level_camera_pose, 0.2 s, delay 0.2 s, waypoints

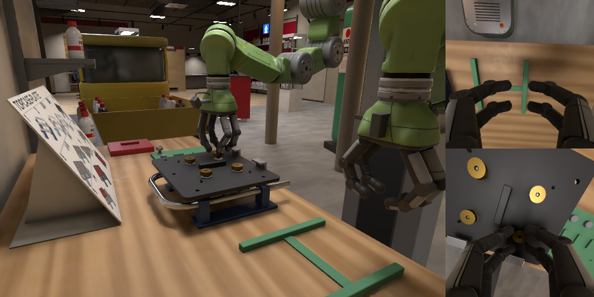R -11 199 709, 0 100 0, -77 0 64, 17, tips 18 -17 146, 18 16 146, -18 16 146, -18 -16 146. L 239 190 377, 0 100 0, 47 0 -88, 24, tips 18 20 131, 18 -20 131, -18 -20 131, -18 20 130. Base. Camera 302, 0 28 96, 100 0 0
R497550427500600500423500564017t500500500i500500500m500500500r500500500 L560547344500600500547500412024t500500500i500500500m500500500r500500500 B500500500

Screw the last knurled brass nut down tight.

R497551427500600500423500564014t500501501 L560547344500600500547500412025t500501499m500499500r500501500
